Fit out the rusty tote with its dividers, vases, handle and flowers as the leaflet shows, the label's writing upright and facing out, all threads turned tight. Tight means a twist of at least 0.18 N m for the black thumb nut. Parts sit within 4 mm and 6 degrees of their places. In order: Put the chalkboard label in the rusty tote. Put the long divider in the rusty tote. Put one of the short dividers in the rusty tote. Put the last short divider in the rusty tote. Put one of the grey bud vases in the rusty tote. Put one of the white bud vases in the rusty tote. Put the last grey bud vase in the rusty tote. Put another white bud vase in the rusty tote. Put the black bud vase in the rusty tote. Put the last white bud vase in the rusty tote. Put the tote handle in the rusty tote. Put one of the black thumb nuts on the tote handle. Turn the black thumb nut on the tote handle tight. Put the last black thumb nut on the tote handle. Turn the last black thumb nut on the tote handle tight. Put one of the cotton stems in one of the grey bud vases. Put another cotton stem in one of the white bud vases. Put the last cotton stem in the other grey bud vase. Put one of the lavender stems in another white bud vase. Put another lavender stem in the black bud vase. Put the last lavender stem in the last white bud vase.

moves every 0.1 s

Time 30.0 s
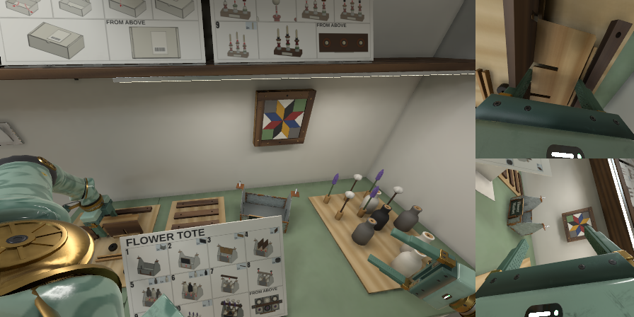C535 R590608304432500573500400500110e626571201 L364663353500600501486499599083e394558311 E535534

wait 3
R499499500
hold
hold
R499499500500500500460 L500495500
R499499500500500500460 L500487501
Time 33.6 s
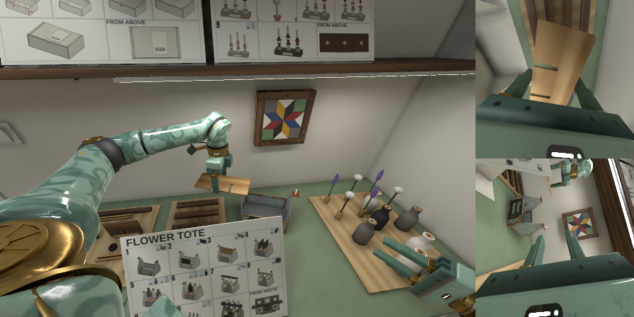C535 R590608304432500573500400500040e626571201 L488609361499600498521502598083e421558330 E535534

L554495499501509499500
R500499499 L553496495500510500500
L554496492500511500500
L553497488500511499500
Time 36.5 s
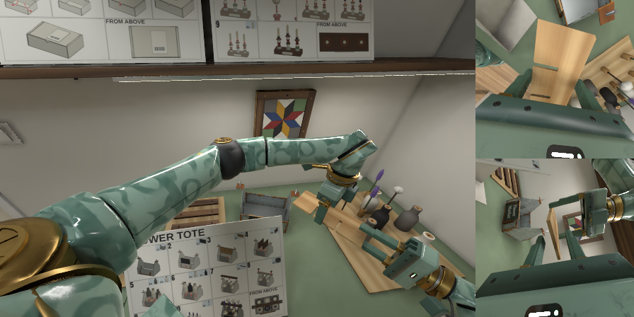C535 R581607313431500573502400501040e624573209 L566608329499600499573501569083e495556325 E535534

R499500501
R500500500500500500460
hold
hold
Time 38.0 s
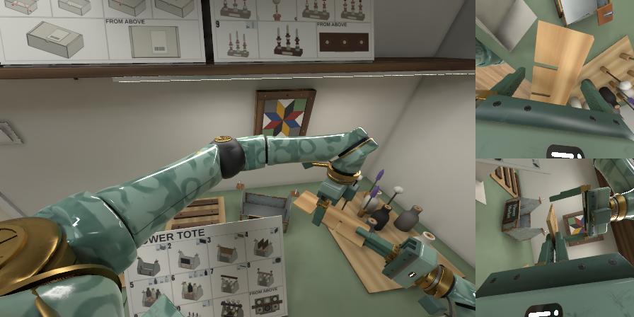C535 R581607313431500573502400501005e624573209 L566607329499600499573501569110e495556325 E535534

R499499499496500504500 L500490500501500500500
R499499500490500511500 L500490500
R499499500484500518500 L499491500e500499500
R499499500479499524500 L499493500
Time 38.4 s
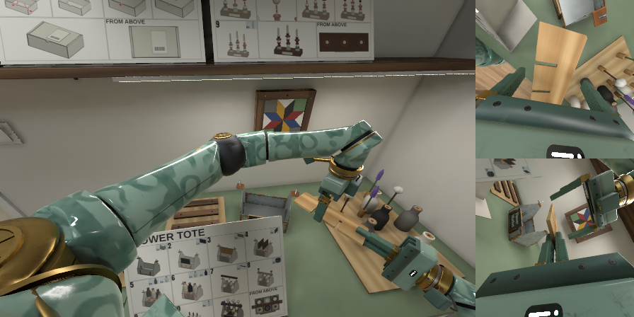C535 R581607313431500573521404519005e624572210 L566603330499600500573501569110e495554326 E535534

R499499500475499528500e501488507 L500496499
R499499500472500530500
R500500499471500531500
R500500499470500532500 L499500500
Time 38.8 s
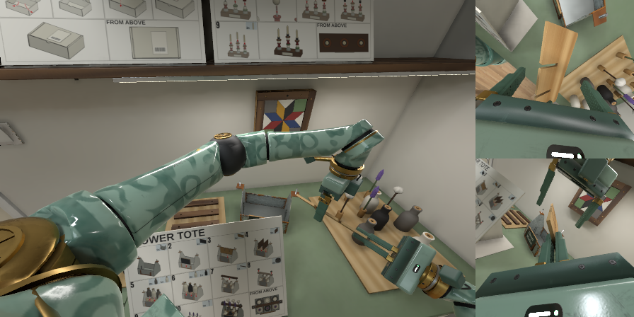C535 R581607313432500573558439554005e625568213 L567602329499600500573501569110e495554325 E535534

R500499500471499531500
R499499500473499529500e500488509
R499499500477500526500 L500499500500500499470
R499499500481500521500
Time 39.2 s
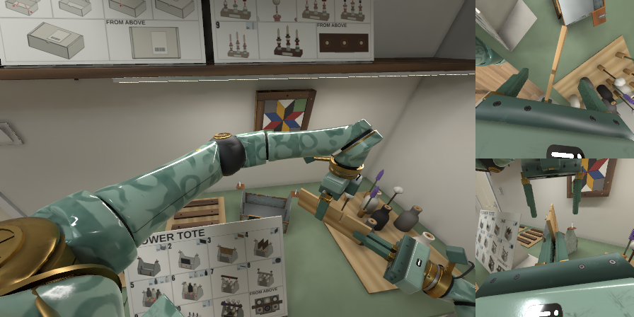C535 R581607313432500573573490568005e625564216 L567602330500600500573500569084e495554326 E535534

R499499499487500514500
hold
R500499500499500501500
hold
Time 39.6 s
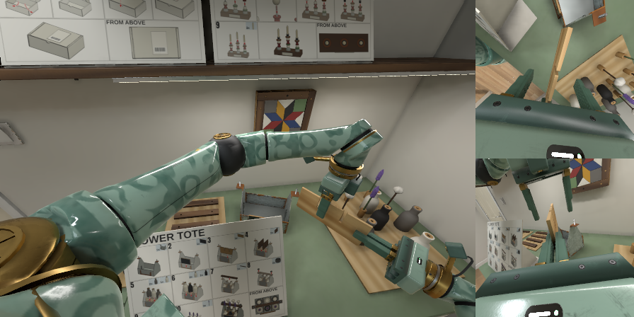C535 R581607313432500573573503568005e625562216 L567602330500600500573500569080e495554326 E535534

L499500499500500500465
R499500499
hold
hold
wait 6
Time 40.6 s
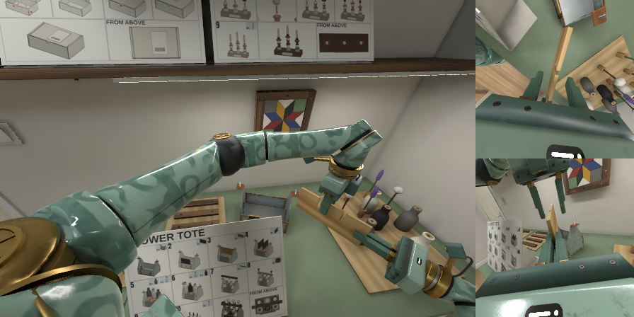C535 R581607313432500573573502568005e625563216 L566602330500600500573500569045e495554326 E535534

L499499500500500501500
L499499500500501502500
L499499499500501502500
L499500499500500502500
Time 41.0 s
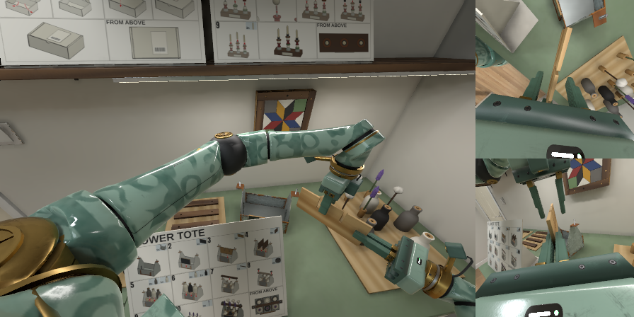C535 R581607313432500573573502568005e625563216 L566602330498600500573502568045e496553325 E535534

hold
hold
hold
L500499500501500500460
L500499500501500500460
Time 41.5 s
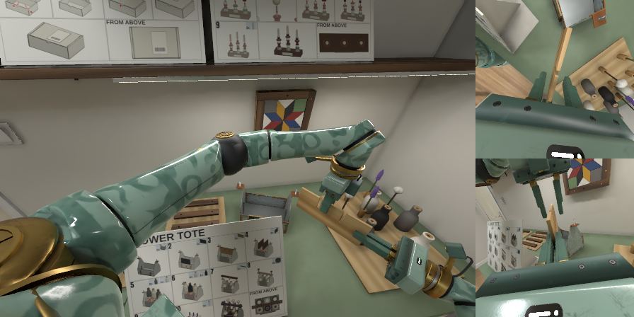C535 R581607313432500573573502568005e625563216 L566602330497600500573502568018e496553325 E535534

L500499499500500500467
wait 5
R499499500500500500535
hold
hold
hold
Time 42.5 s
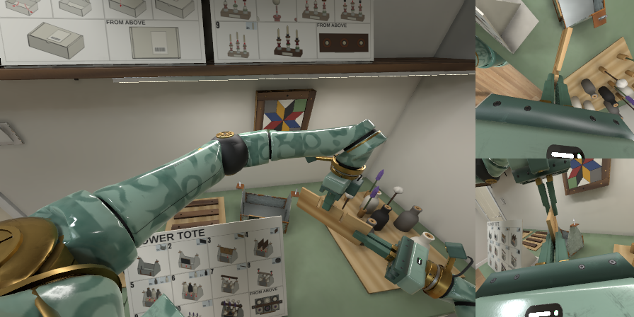C535 R581607313432500573573503568014e625562216 L566602330497600500573502568005e496553325 E535534

hold
hold
hold
hold
R504500495 L493501506
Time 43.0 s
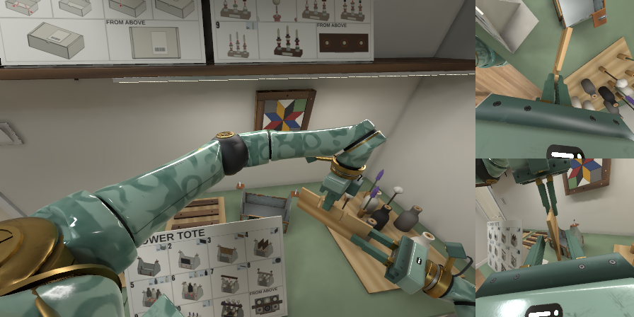C535 R581607313432500573573503568040e625562216 L566602330497600500573502568005e496553325 E535534

R510500488 L483503516500499500500
R515499482 L473505526500498499500
R518499479e506493486 L466506533500497499500
R519500479 L463508537500496499500
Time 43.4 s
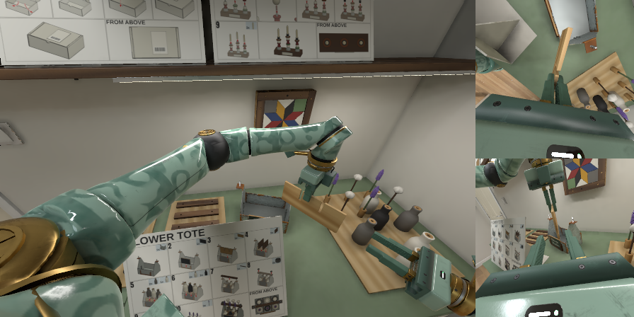C535 R587607306432500573573503568040e627560211 L556604340498600500571501570005e486554331 E535534

R519500480 L463509538500496500500
R516499482 L466510537500497500500
R512499486 L469511535500497500500e475508506
R506500492 L472512533500497499500
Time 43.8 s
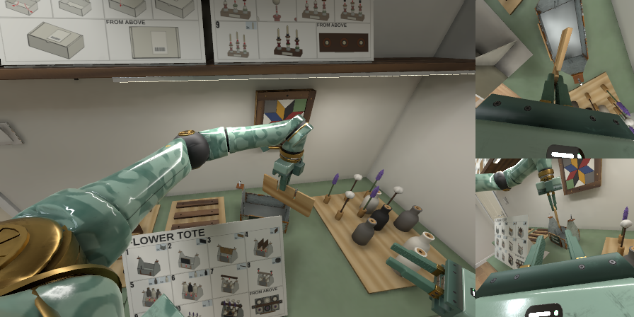C535 R594607299432500573573503568040e629559205 L540610357499600499567501574005e473557335 E535534

R502500497 L475513532501497499500
L478514530501497500500
L481513527500497500500
L485510522
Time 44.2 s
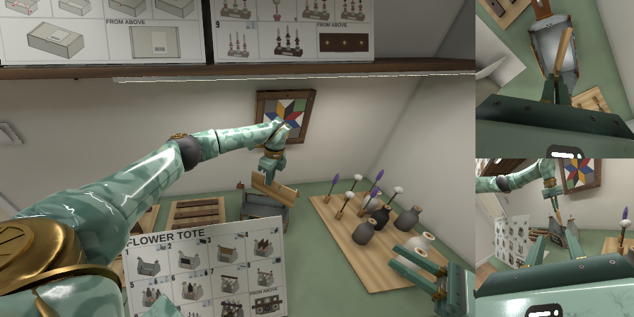C535 R594607298432500573573503568040e629559204 L530616369499600499564501577005e467559336 E535534

L490506514501499499500
L494503507
L497501503
hold
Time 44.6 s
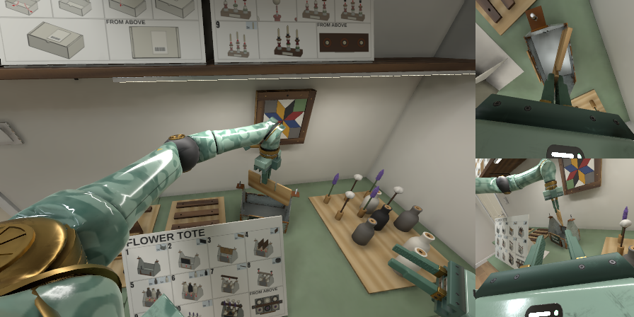C535 R594607298432500573573503568040e629559204 L528617373500600500564500577005e466560336 E535534

hold
hold
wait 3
L499505499500496500500
L498511499499491500500
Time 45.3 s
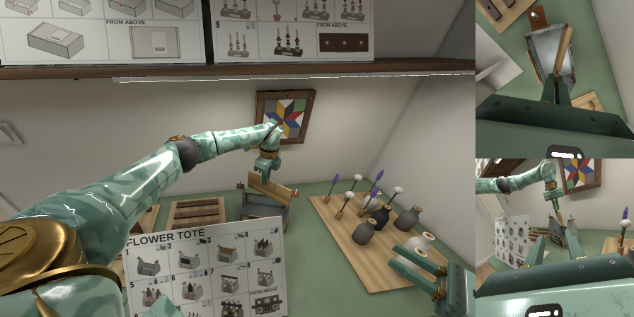C535 R594607298432500573573503568040e629559204 L528619372500600500560500580005e466560336 E535534

L498514499499489500500
L498514499500489500500
L498513499500490500500
L498510499500491500500
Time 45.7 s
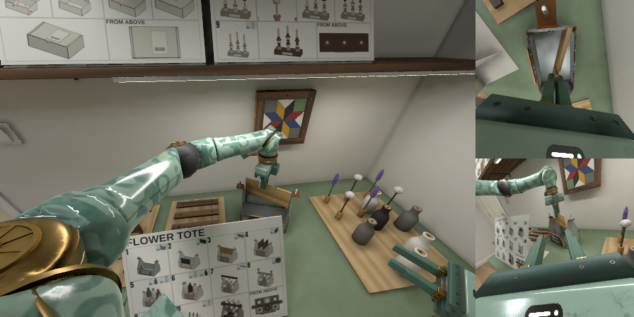C535 R594607298432500573573503568040e629559204 L527625372500600500547501588005e466564335 E535534

L499508499500492500500
L500505499500492500500
L500504499500492500500
L499504499500493500500
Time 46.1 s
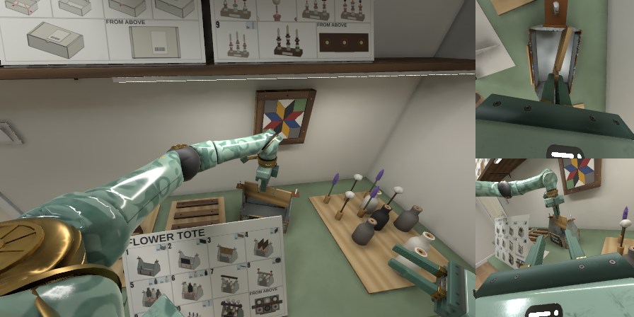C535 R594607298432500573573503568040e629559204 L527627372500600500536501593005e466566335 E535534

L499505499500493500500
L499505499500493500500
L499505499500493500500
L499505499500493500500
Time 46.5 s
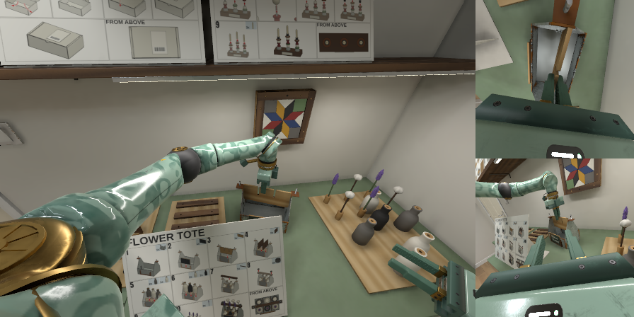C535 R594607298432500573573503568040e629559204 L527630372500600499527501596005e466568334 E535534

L499506499500493500500
L499508499500494500500
L499511499500496500500
L499512499
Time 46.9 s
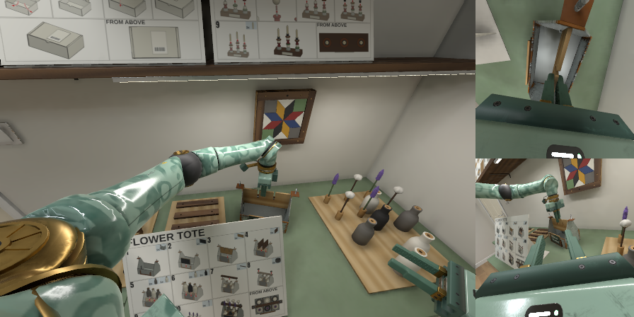C535 R594607298432500573573503568040e629559204 L527634371500600499519501598005e467570333 E535534

L499511500
L499509500
hold
L499501500
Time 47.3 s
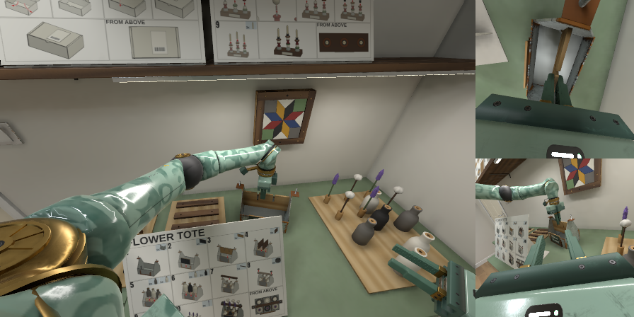C535 R594607298432500573573503568040e629559204 L527637371500600499519501598005e468572333 E535534

hold
hold
L499506500
L499513500
L499519500e504513494
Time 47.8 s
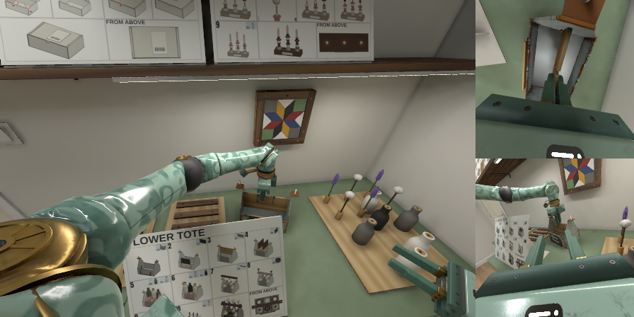C535 R594607298432500573573503568040e629559204 L527641371500600499520501598005e468573332 E535534

L499523500
L499524499
L500522499
L500516499
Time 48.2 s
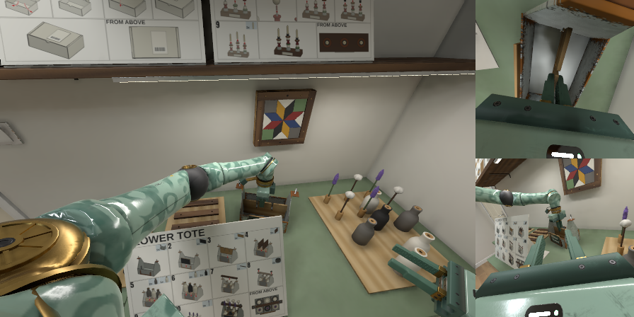C535 R594607298432500573573503568040e629559204 L527650371500600499520501598005e471578329 E535534

L500509499
L500504500
hold
L499502500
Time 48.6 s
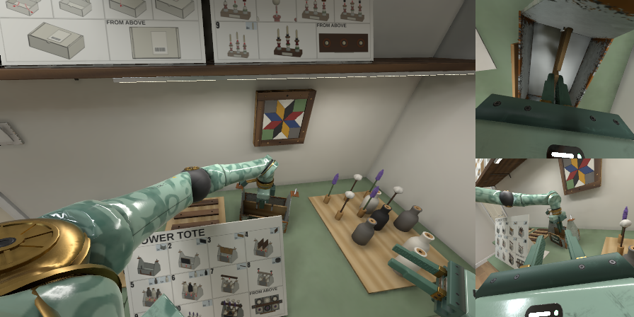C535 R594607298432500573573503568040e629559205 L527652372499600500520500598005e473579329 E535534

hold
hold
L500500500500500500500
hold
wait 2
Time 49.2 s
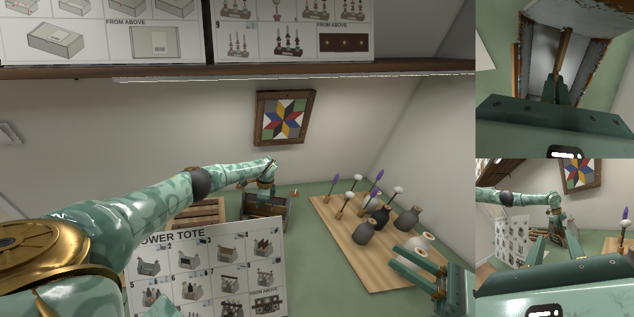C535 R594607298432500573573503568040e629559204 L527652372498600500519501598005e473579328 E535534

L499499500500500499517
hold
L500500500500500500500
hold
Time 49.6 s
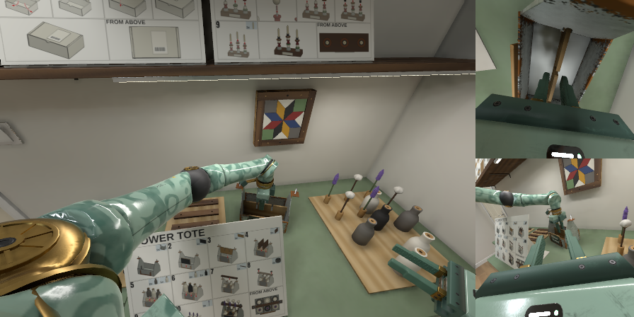C535 R594607298432500573573503568040e629559204 L527652372499600500519501598022e473579328 E535534

L500498499
L499489499500500499500
L498477499
L489472490500499499500
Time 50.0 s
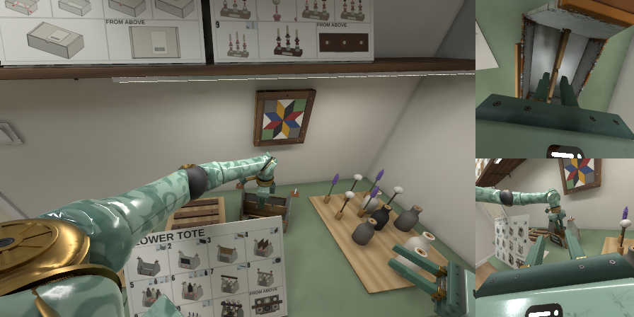C535 R594607298432500573573503568040e629559204 L527648371500600500519500598022e470577330 E535534

L476473477500498500500
L464478468499497500500
R499499500 L459480466499496500500
L456484468499496500500
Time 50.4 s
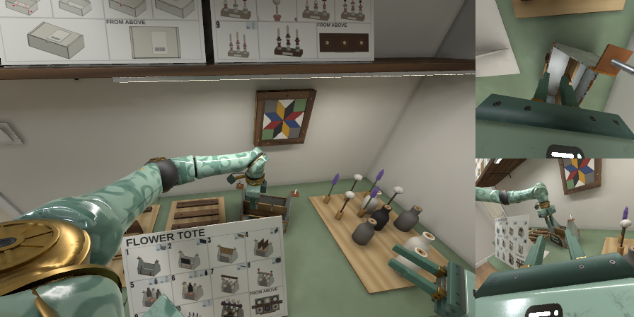C535 R594607298432500573573503568040e629559204 L514637360500600500515500599022e447574333 E535534

L452488471499496500500
L449491476499496500500
L446493481499496501500
L444496485499496501500
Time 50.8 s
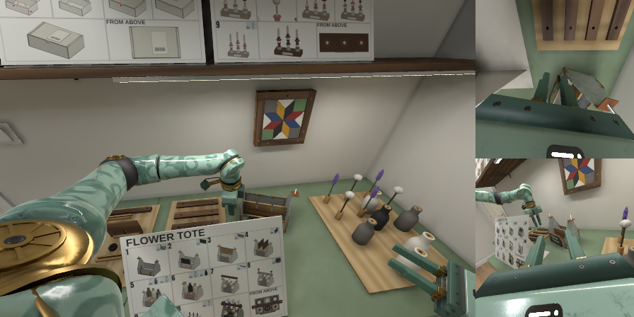C535 R594607298432500573573503568040e629559204 L493633349501600501510499600022e424570329 E535534

L444499489499496500510
L443502492499496500500
L443504495499496500512
L443505498499496500500
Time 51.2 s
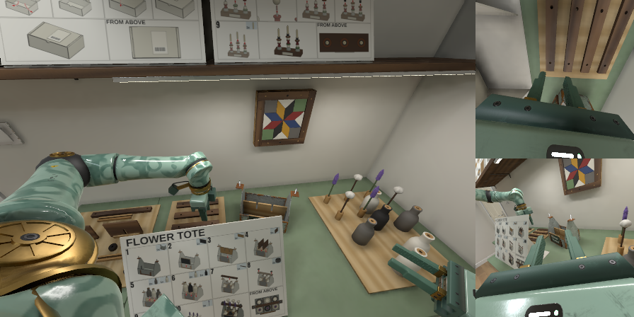C535 R594607298432500573573503568040e629559204 L472633345501600500504500600036e403561318 E535534

L443506500499496500500
L444506502500496501500
L444507503500497501500
L444508503500497500500
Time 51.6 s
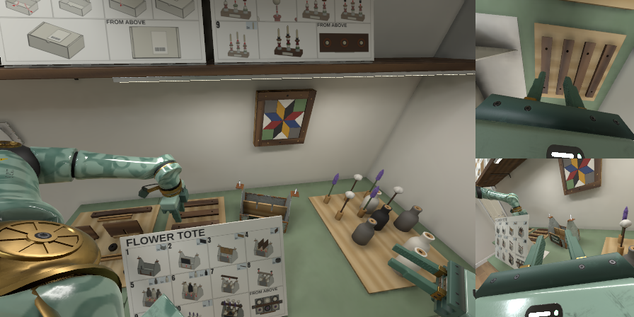C535 R594607298432500573573503568040e629559204 L445636346501600500498500600036e392549308 E535534

L444508504500496500500
L444508503500496500500
L444508503500496500500
L444507502500496500500
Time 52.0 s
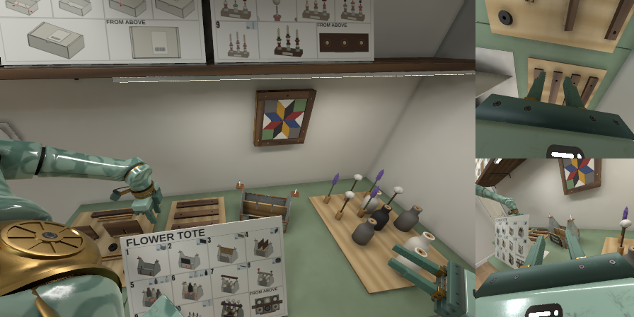C535 R594607298432500573573503568040e629559204 L420640347501600500492500600036e387539301 E535534

L444506500500496500500
L448504499500497500500
L453503497500497500500
L465502497
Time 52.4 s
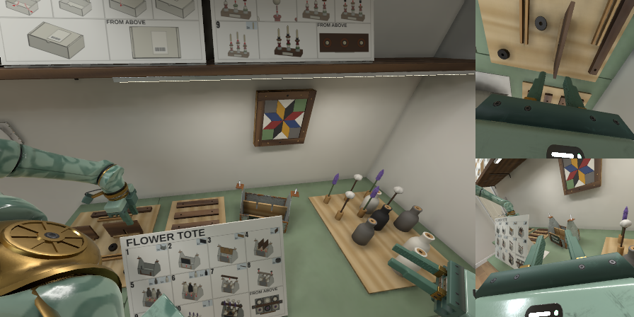C535 R594607298432500573573503568040e629559204 L398642346502600500487501599036e386535298 E535534

L478500498500498500500
L490500499
L496500499
L498500500
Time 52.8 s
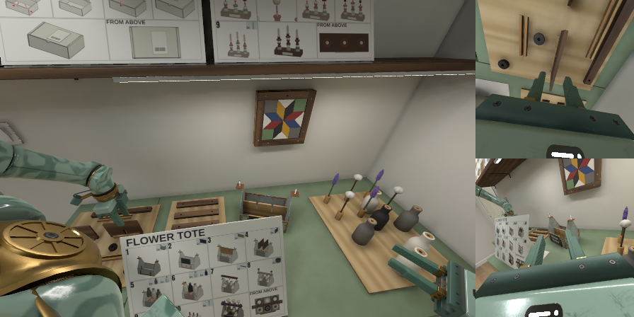C535 R594607298432500573573503568040e629559204 L392642346502600500485501599036e385535297 E535534

hold
hold
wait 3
L501500499
hold
